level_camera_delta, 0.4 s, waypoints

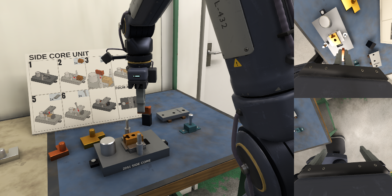R 510 53 665, 0 100 0, 97 0 24, 110. L -23 230 549, 0 100 0, 11 0 99, 7. Base. Camera 363, -1 35 94, 100 3 0

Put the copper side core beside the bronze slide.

R500500500 L449509459500449500493 B500500500
